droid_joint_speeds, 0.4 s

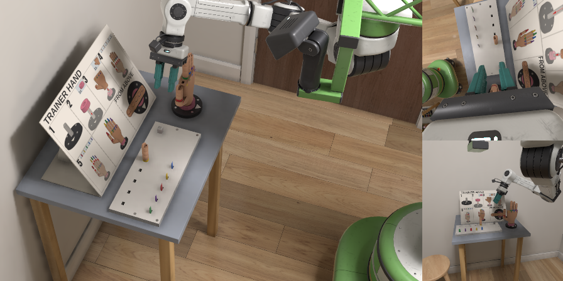R joints 59 62 -72 85 -96 91 -61, 837 -44 222, 5 46 -89, 99 -13 -1, 30. Torso joints 459. Base. Camera 461 1322 1641, 11 -64 -76, -98 -20 3

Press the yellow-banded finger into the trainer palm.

[-0.45, -0.03, -0.19, -0.15, -0.31, -0.25, 0.30, 0.68, 0.000, 0.000, 0.000, 0.000]
